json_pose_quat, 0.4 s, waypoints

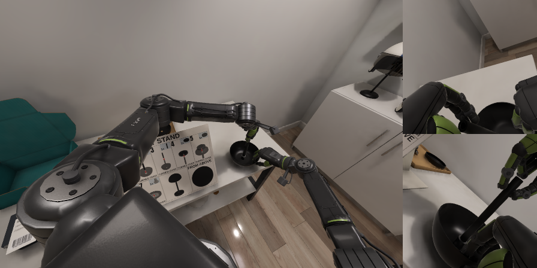R 571 69 50, 10 35 -93, 25 90 36, 0, tips 14 38 124, 24 50 124, 6 52 126, -10 43 56, -22 41 51. L 583 141 169, -1 -1 -100, -100 2 1, 15, tips 15 -31 124, 23 -60 124, 6 -64 125, -11 -43 56, -22 -42 51. Base. Head 37 46. Camera 88 50 673, 55 41 -73, 60 -80 0
{"right": {"position": [0.571, 0.069, 0.050], "rotation": [0.024, 0.134, 0.974, 0.183], "gripper": 0.000, "thumb": [0.014, 0.038, 0.124], "index": [0.024, 0.050, 0.124], "middle": [0.006, 0.052, 0.126], "ring": [-0.010, 0.043, 0.056], "little": [-0.022, 0.041, 0.051]}, "left": {"position": [0.583, 0.141, 0.169], "rotation": [0.006, 0.702, -0.713, 0.002], "gripper": 0.015, "thumb": [0.015, -0.031, 0.124], "index": [0.023, -0.060, 0.124], "middle": [0.006, -0.064, 0.125], "ring": [-0.011, -0.043, 0.056], "little": [-0.022, -0.042, 0.051]}, "base": [0.000, 0.000, 0.000], "head": [0.644, 0.810]}

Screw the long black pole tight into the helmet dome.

{"right": {"position": [0.571, 0.068, 0.050], "thumb": [0.016, 0.049, 0.120], "index": [0.021, 0.043, 0.121], "middle": [0.006, 0.047, 0.123], "ring": [-0.011, 0.042, 0.056], "little": [-0.021, 0.041, 0.051]}, "left": {"position": [0.588, 0.141, 0.170], "rotation": [0.001, 0.943, -0.334, 0.002], "index": [0.022, -0.059, 0.124], "middle": [0.006, -0.064, 0.126], "ring": [-0.011, -0.043, 0.055], "little": [-0.021, -0.041, 0.051]}}
